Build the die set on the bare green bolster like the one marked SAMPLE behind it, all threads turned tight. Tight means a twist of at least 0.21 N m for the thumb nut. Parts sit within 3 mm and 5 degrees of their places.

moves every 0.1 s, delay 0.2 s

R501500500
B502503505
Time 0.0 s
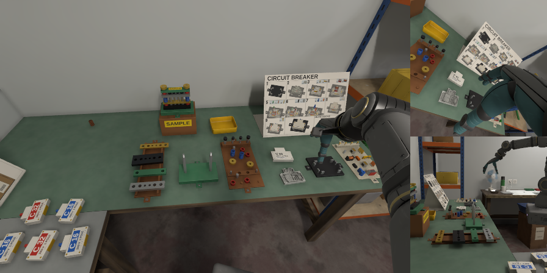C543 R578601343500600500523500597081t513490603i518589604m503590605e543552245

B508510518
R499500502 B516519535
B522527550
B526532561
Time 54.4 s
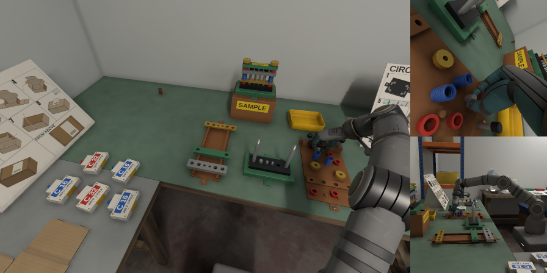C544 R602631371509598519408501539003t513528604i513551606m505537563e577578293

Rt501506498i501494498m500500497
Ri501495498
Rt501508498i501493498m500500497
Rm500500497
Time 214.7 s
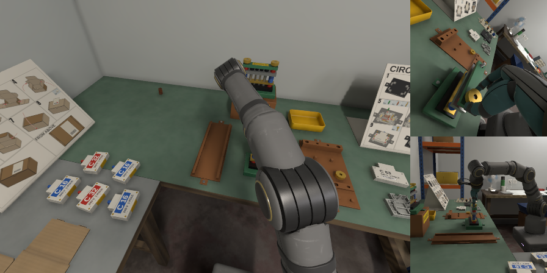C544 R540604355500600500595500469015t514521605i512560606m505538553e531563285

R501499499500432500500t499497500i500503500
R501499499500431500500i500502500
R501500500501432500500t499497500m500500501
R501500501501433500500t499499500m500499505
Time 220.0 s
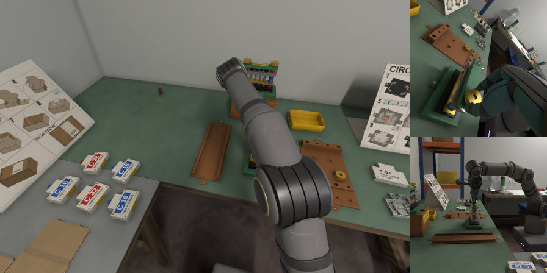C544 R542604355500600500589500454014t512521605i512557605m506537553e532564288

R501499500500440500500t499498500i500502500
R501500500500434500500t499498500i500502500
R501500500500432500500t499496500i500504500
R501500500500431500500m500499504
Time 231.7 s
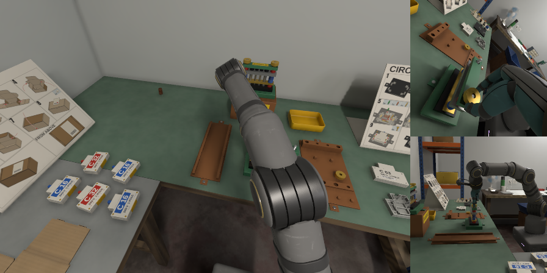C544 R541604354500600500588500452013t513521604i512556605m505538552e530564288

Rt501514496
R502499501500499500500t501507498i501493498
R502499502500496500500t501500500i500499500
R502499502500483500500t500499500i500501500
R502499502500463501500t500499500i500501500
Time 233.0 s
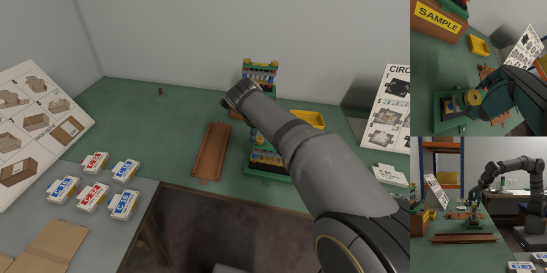C544 R542604355500600499579501561022t514515604i512561606m505538552e542551262

R502499502501439501500m500500505
R502499502501441500500i500499499m500500504
R502499502501441500500
R501499502501438500500m500500502
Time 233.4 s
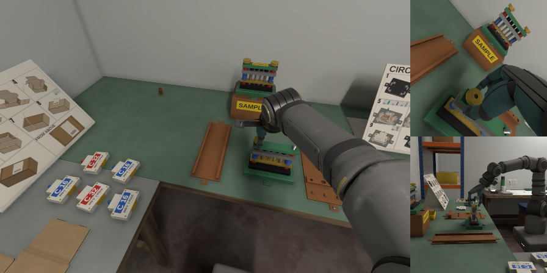C544 R541604355500600498515502599021t513516604i512563606m505536559e549549252

R500498502501435501500
R499497502502432501500
R498497502502431502500
R498499501501430502500
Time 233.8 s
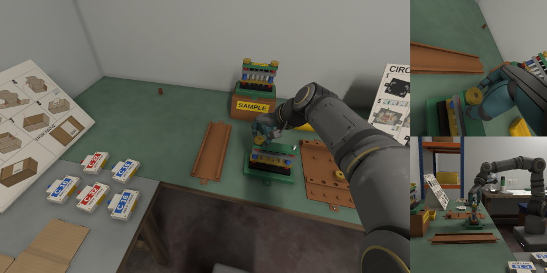C544 R542604355501600498447502585020t513516604i512562605m505536562e547550259

R499500501500433501500e494530565
R500501500500451501500
R500501499500473501500
hold
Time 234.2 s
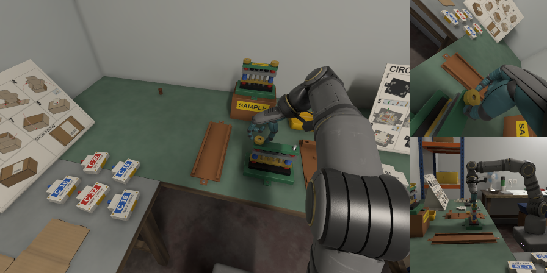C544 R541603356501600500402501521020t513516604i512562605m505536562e543557279

hold
R501500500
hold
Rt500505500i501496500
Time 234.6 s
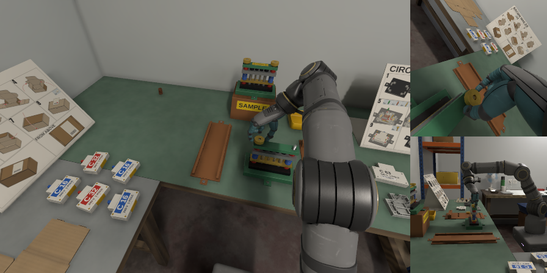C544 R540605355500600500400500497020t513516604i512562605m505536562e543561285

R501500500500501500500
R500500500500503500500
R500499500500506500500t500501500i500497500
R500499500500517500500t500499500
R501500501499536500500i500497500
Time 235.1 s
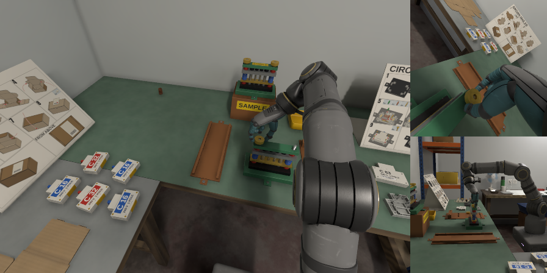C544 R540605355500600500400500499015t513520604i513559605m505536562e543561285

R502499500500554500500t500506499
R502499500500564500500t501511498i501492498m500500498
R502500499500566500500t501516496i501487496m500500497
R502500499500566500500
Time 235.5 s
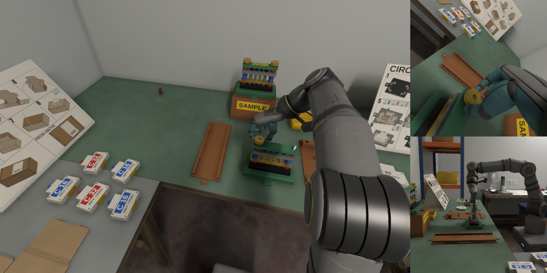C544 R541605355501600499409501542015t512520604i513558605m505536562e542556276

R502500499501564500500t503514497i502486496m500500497
R501499500501562500500m500500497
R501499501502560500500
R500499501502560499500t502512497m500500497
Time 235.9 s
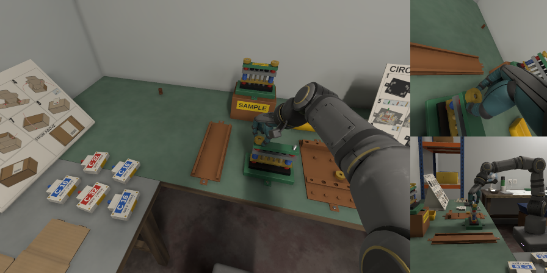C544 R541605355500600498464502593012t512523604i513558605m506537559e548551256

R500499500501560499500
R501499501501563499500
R501499501501566499500i502484496m500500498
R501499501501568498500
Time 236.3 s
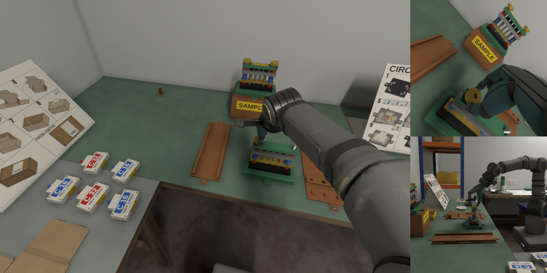C544 R541605355499600499533502595012t512523604i514558605m506537555e548550252

R501499500500568498500
R501500500500568499500
R501500500500569499500t504514496i500486495m500501499e466524555
R500500500499569499500
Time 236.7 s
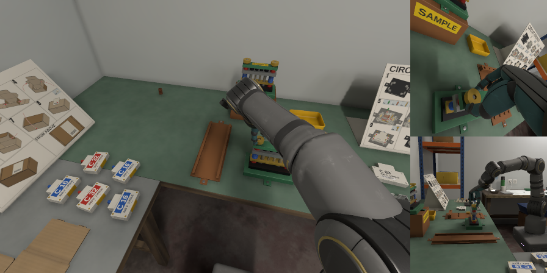C544 R541605355499600500590501544013t511521604i514557605m506537554e541552263

R500500500499567499500
R499500500499550499500t504516496i502488497
R500500500499528499500
R500499499499511500500
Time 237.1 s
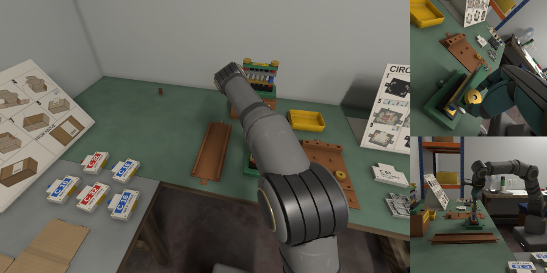C544 R541605355500600501595501467014t512521604i512556605m506538553e531561281

hold
R502500500
hold
R502500500499499500500t501508498i501491498
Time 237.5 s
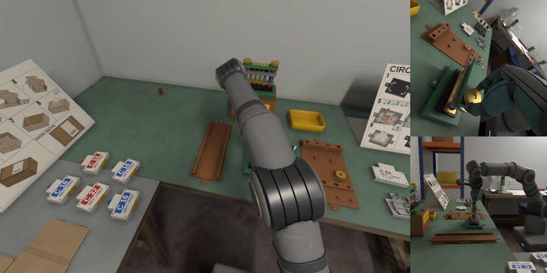C544 R541605354500600501588500453013t513522604i513557605m506538553e529565287

R502499500499496500500t500501500i500499500
R502499500500487500500t500499500i500501500
R502499500500467500500t500499500i500502500
R501500500500449500500t500499500i500503500
R501500500500437500500t500498500i500503500
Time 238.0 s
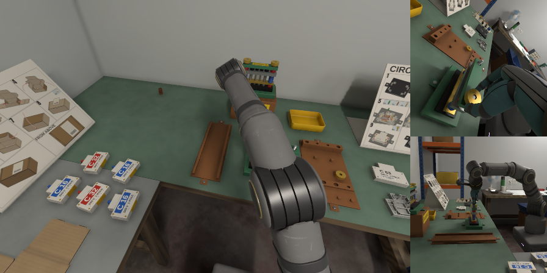C544 R541605355500600500590500457015t513520605i513558605m506538553e529565286

R501500500500433500500t500498500
R501499500500431500500
R500499500500431500500i500501500
R500499500500432500500m500499503
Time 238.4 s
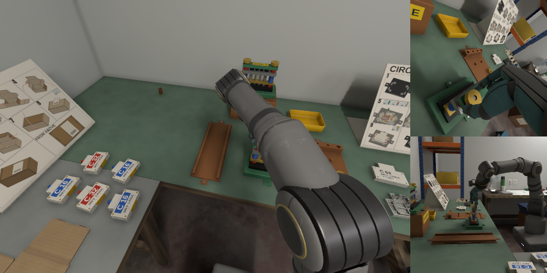C544 R541605355500600500598500521020t513517605i513561605m506538553e535555271

R500499500501433500500m500499506
R500499501501436500500m500499506
R501499501501439501500m500500505
R502499502500441501500t499500500m500500504
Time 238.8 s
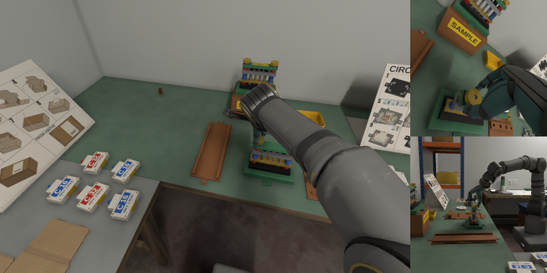C544 R541605355500600499552501585020t513517605i513562605m506537555e546550255

R502499502500441500500
R501499502501439500500
R500499502502437501500
R499498502502434502500m500500501e478508549
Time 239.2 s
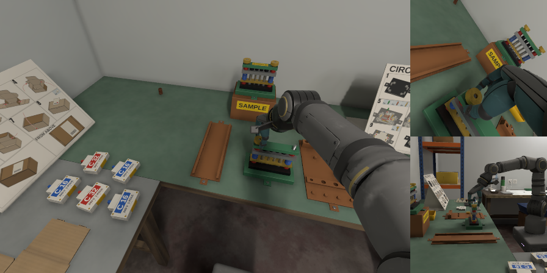C544 R541605355500600498485502599020t513517605i513562605m506536561e549550253

R499498502502432502500
R498498502502431501500
R499499501501431501500
R500500500500445501500
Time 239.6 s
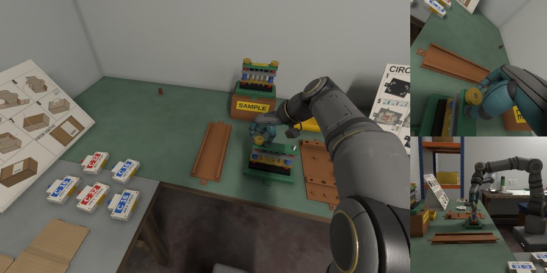C544 R542604355501600499421501562020t513517605i513562605m506536562e544552267

R501501499499467501500
hold
R500500499
hold
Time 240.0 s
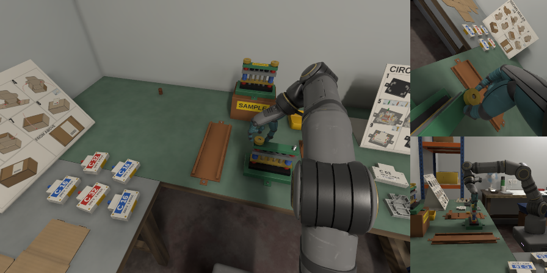C544 R541604356501600500400501501020t513517605i513562605m506536562e542560285

hold
Rt500504500i500497500
R501500500500502500500t500506500i500495500
R501500500500505500500i500495500
R500500500500511501500t500500499i500495500
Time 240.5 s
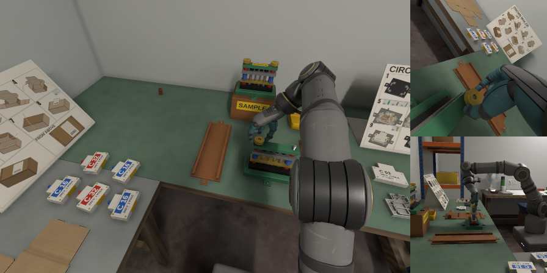C544 R541604356500600500400500497019t513517605i513561605m506536562e542561286

R500500500501529500500t501505499
R501499500500547500500t501511498i501491498m500500498
R501499499500560500500t502517496i502487496m500500497
R502499499500565500500t503517496
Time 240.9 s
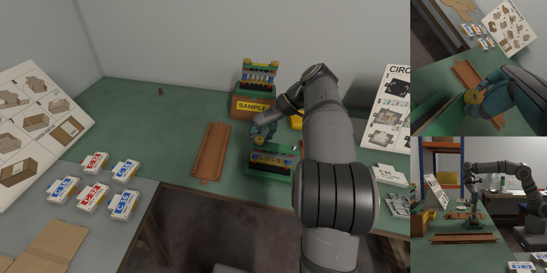C544 R541604356500600500401500511016t512519604i513557606m506536562e542558282

R502500499500566500500t504517495i502486495m500500497
R502500499501564500500m500500497
R501500500501562500500t504515496i502484495
R500499500502559500500m500500497
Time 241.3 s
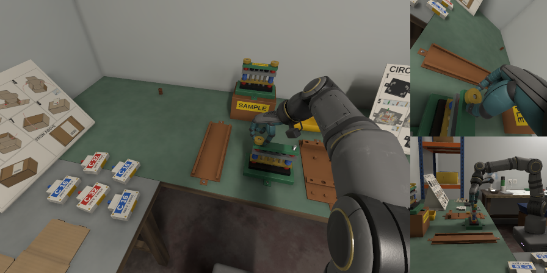C544 R542605355501600498433502574012t511522604i513557605m506536559e545551263

R499498501502559500500
R499499501502560499500
R500499501501562499500m500500498
R500499501501565499500
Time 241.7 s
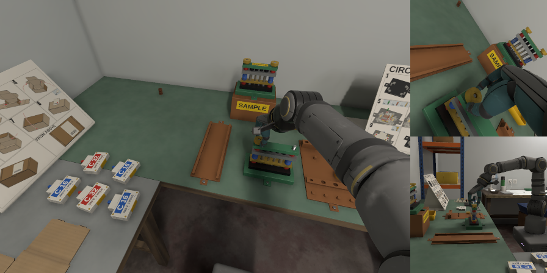C544 R542605355499600498498502600012t512523604i513558605m506536556e550550252

R501499501501567499500
R501499501501568498500t505515496m500501499
R501499500500568498500e465515548
R500499500500568498500
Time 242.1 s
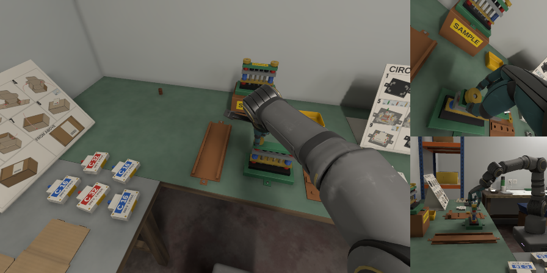C544 R542605355498600499566502575012t511522604i513557605m506536554e545550258

R500499500500569499500
R500499500500569499500
R500499500499560499500
R500500501499539499500
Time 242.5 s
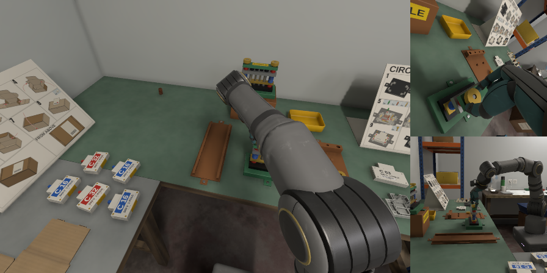C544 R542604355499600500600501505013t512521604i513556605m506537553e533556274

hold
R501499500
hold
hold
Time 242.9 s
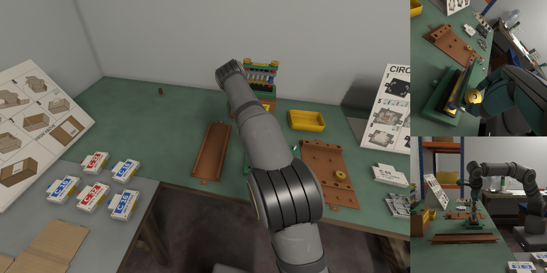C544 R541604355500600500589500454013t512522604i513556605m506537553e529565287

R501499501500498500500t503510498i501491498
R502499501500492500500t500502500i500499500
R502499501500473500500t500499500i500501500
R502499500500453500500t500499500i500501500
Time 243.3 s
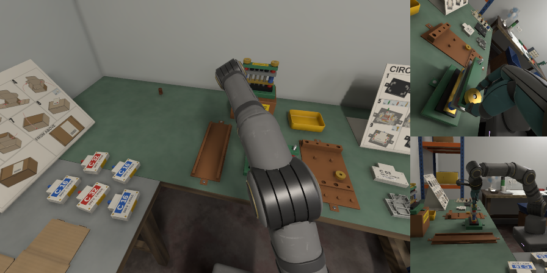C544 R541604355500600500589500454013t512521604i513557605m506537553e529565288

R502500500500439500500t500498500i500501500
R501500500500434500500t500498500i501502500
R501500500500432500500t499498500i500503500
R500499500500432500500i500502500
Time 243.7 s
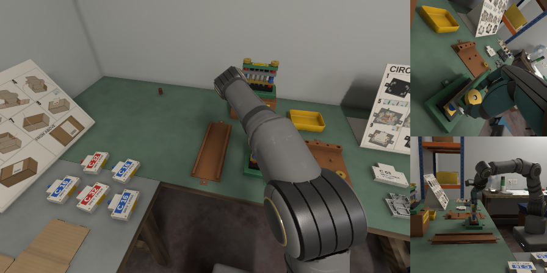C544 R542604355500600500600500505018t512518605i513559605m506537553e532557277

R500499500500432500500t500498500m500499503
R500499500500432500500t501499500m500500505
R501499501501435500500t501500500i500501500m500500505
R501499501501438500500m500500505
